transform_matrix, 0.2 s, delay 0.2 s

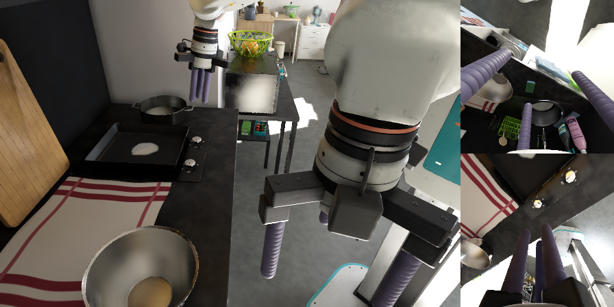R 410 -630 249, 13 -6 -99, -60 -80 -3, 24. L 641 -81 296, 0 0 -100, 0 100 0, 116. Camera 856 -11 570, -56 -60 -56, -74 67 3
right matrix: 0.788 -0.602 0.130 0.410 -0.599 -0.798 -0.063 -0.630 0.141 -0.028 -0.990 0.249; gripper: 0.024
left matrix: -1.000 -0.001 -0.002 0.641 -0.001 1.000 0.001 -0.081 0.002 0.001 -1.000 0.296; gripper: 0.116

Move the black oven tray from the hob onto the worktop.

right matrix: 0.573 -0.800 0.175 0.403 -0.795 -0.595 -0.120 -0.676 0.200 -0.071 -0.977 0.200
left matrix: -1.000 -0.001 -0.001 0.641 -0.001 1.000 0.001 -0.080 0.001 0.001 -1.000 0.296
